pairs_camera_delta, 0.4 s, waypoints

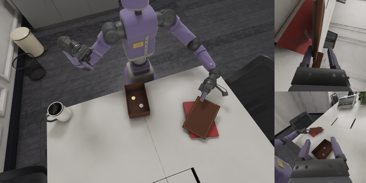R -179 -129 634, 84 51 -17, -54 81 -23, 57. L 358 49 816, -50 86 -12, -21 -26 -94, 42. Camera 826, -7 -48 -87

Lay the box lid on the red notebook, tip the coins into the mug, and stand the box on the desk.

R: position x=+36 y=+66 z=+29 rotation rx=-0.9 ry=-15.3 rz=-4.6 grip=-7 | L: position x=+1 y=+2 z=+7 rotation rx=+6.5 ry=+3.5 rz=-2.4 grip=-1
